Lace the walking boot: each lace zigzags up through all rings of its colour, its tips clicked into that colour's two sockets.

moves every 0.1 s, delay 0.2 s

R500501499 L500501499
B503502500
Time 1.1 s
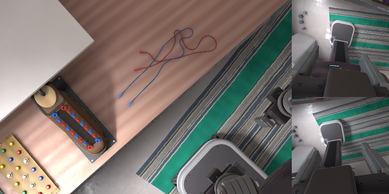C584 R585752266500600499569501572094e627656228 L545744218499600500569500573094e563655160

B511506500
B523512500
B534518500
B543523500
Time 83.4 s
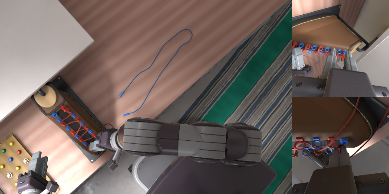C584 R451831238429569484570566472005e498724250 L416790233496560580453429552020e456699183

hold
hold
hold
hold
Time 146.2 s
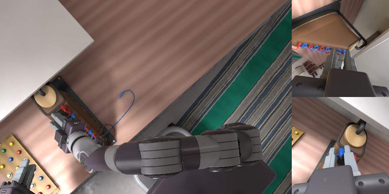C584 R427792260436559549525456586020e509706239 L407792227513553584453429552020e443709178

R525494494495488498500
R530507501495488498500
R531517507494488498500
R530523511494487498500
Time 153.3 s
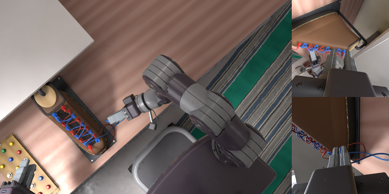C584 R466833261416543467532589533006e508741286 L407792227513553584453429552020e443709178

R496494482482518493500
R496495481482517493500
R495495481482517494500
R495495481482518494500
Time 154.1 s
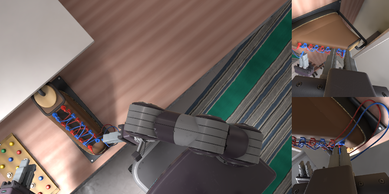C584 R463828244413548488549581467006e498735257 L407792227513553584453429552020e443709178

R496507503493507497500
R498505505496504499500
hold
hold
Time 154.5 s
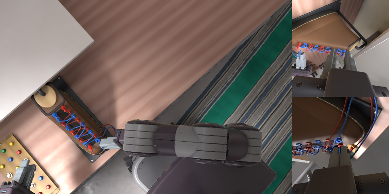C584 R461829241415552494547571448006e497733249 L407792227513553584453429552020e443709178

hold
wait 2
R498504504
R497506507
R496507508
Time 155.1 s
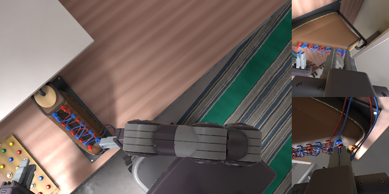C584 R460829242415552494547570446006e497733249 L407792227513553584453429552020e443709178

R496508508
R496508507
R497508506
R496509507
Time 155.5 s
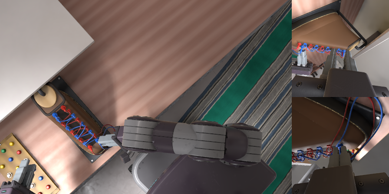C584 R459831244415552494546570446006e496735252 L407792227513553584453429552020e443709178

R496509507
R497508506
hold
hold
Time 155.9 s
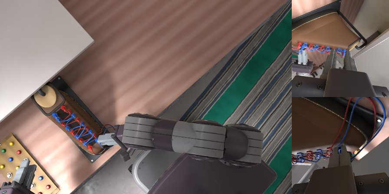C584 R458832244414550493546571446006e496737254 L407792227513553584454429552020e443709178

R499504504
R501502502
R501501501
hold
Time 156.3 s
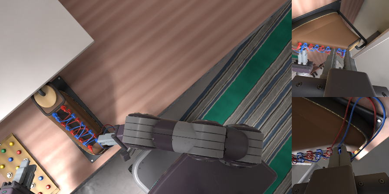C584 R458832244414551493546571446006e496736253 L407792227513553584453429552020e443710178

hold
hold
R501501502500500500515
hold
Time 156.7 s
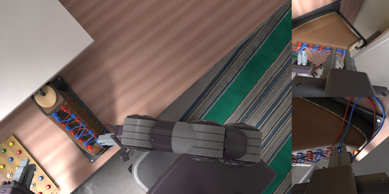C584 R458832244415552494547570446006e496736252 L407792227513553584453429552020e443709178

hold
hold
R501500502
R510494501
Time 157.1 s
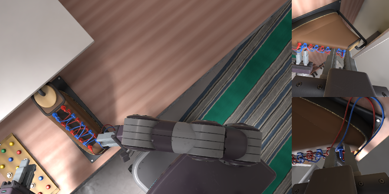C584 R459832244415552494547570446021e496736252 L407792227513553584453429552020e443709178

R521486501
R531482511
R536480523
R533485534
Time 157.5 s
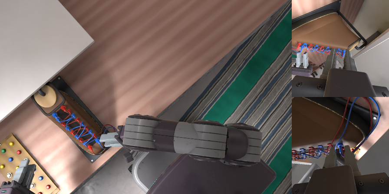C584 R465827244415552494547570446021e499731255 L407792227514553584453429552020e443709178

R525492538
R518496533
R512497524
R506499513
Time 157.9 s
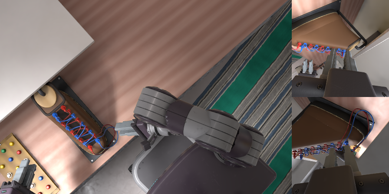C584 R477821258415552494547570446021e509727276 L407792227513553584453429552020e443709178

R502501506
hold
hold
hold
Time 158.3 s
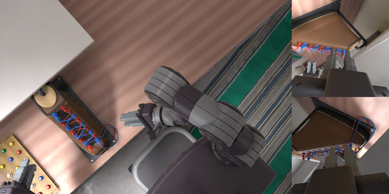C584 R480820262415552494547570446021e512726280 L407792227513553584453429552020e443709178

hold
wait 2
R501502503
hold
hold
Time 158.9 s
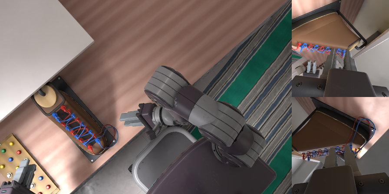C584 R479820262415552494547570446021e512726280 L407792227513553584453429552020e443709178

hold
hold
hold
hold
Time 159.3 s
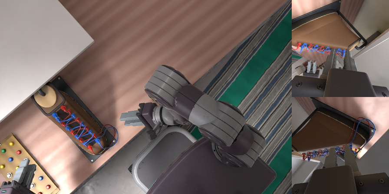C584 R480821262415552494547570446021e512727281 L407792227513553584453429552020e443709178

hold
hold
hold
hold
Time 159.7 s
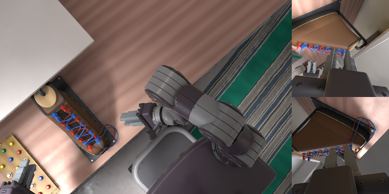C584 R480821262415552494547570446021e512727281 L407792227513553584453429552020e443709178

hold
hold
hold
hold
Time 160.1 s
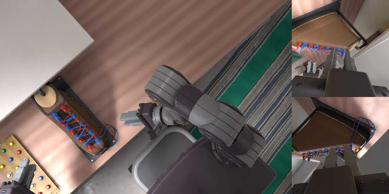C584 R480821262415552494547570446021e512727281 L407792227513553584453429552020e443709178

done
